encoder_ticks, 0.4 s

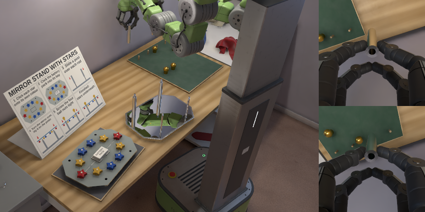R joints -22 22 55 41 109 159 50, 569 -2 249, 1 -1 -100, 14 99 -1, 11, tips 19 -14 146, 18 13 146, -18 5 144, -18 -6 144. L joints -5 10 70 37 114 155 20, 574 153 243, 1 -1 -100, 15 99 0, 11, tips 18 13 146, 18 -14 146, -18 -5 142, -18 6 143. Torso joints 729. Base. Camera -812 1207 1172, 56 -54 -64, -64 -76 8
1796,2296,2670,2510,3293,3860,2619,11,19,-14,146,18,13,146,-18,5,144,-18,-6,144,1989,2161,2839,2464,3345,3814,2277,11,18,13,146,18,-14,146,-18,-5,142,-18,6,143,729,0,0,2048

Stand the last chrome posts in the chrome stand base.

1662,2349,2679,2465,3238,3923,2677,0,19,1,139,18,-8,136,-18,-9,136,-18,9,136,2131,2106,2982,2385,3312,3852,2119,0,19,-2,139,18,9,135,-18,8,136,-18,-7,137,729,0,0,2048
